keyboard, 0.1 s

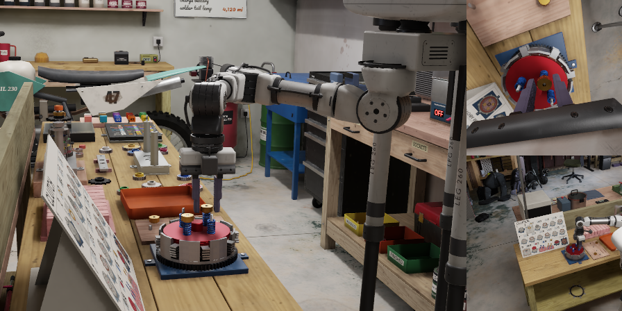R -46 401 1323, 0 100 0, 99 0 16, 31. Base. Camera 511, 1 22 98, 100 -2 0

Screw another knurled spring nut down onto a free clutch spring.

> q12
